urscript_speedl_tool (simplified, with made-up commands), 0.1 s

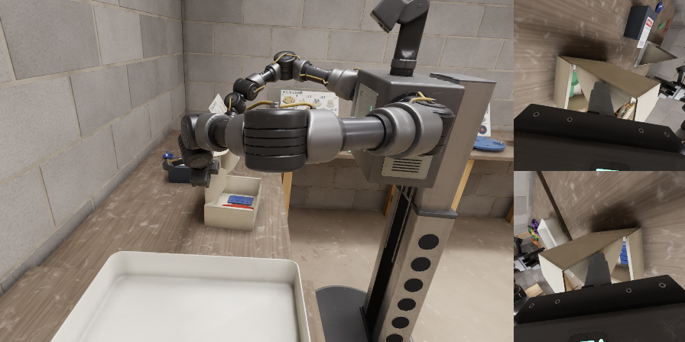R -104 399 1076, -14 71 -69, 12 70 70, 0. L -132 399 829, 2 71 71, 4 -71 71, 0. Base. Camera 581, 2 41 91, 100 -5 0

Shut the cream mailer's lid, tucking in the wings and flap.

right: speedl(in_tool([-0.104, 0.022, 0.009, 0.07, 0.44, -0.48]), a=5)
right: rq_move(255)
left: speedl(in_tool([-0.102, -0.022, 0.015, -0.04, 0.48, 0.45]), a=5)
left: rq_move(255)
set_base([0.000, 0.000, 0.00])
